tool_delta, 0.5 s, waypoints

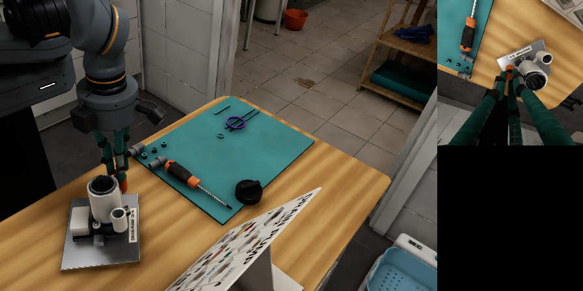R -158 534 523, 0 100 0, 48 0 -88, 16. Base. Camera 672, 5 65 75, 100 -8 0

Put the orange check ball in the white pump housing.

R500500507500500500495
